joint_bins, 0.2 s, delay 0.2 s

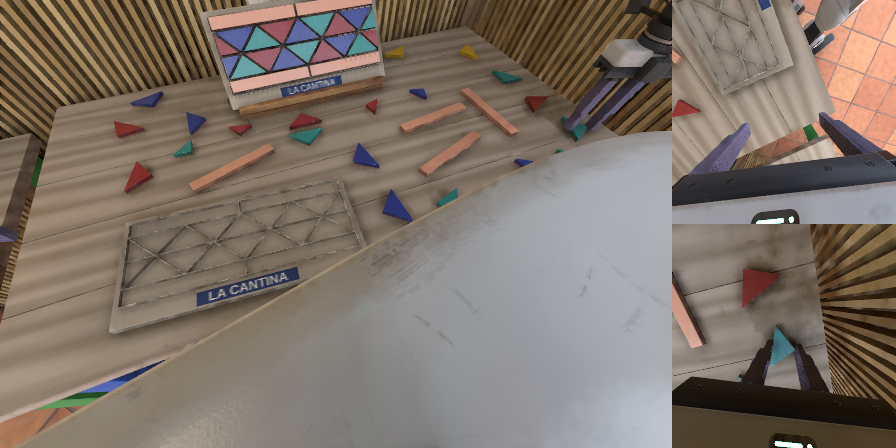R joints 63 84 -57 34 84 -91 -19, 273 -793 870, 0 0 -100, -52 -85 0, 40. L joints 113 58 -104 105 -77 93 -73, 440 291 969, 0 0 -100, -87 49 0, 128. Torso joints 317. Base. Camera 128 -35 1270, 44 -27 -86, -52 -86 0

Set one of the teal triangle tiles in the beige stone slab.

128 141 131 158 131 118 140 61 128 128 128 128 128 128 128 255 128 128 128 128
